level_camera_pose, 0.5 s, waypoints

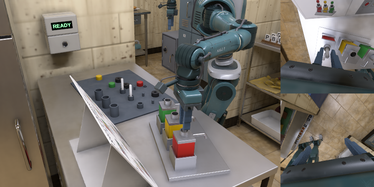R 208 387 1826, 0 100 0, 25 0 97, 110. L 124 424 643, -1 100 0, -15 0 99, 24. Base. Camera 1475, -1 45 89, 100 2 0
R552597706500600500525500597110 L531606411499600500485500599024 B500500500

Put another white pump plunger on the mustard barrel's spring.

L530597412499600499484500599024
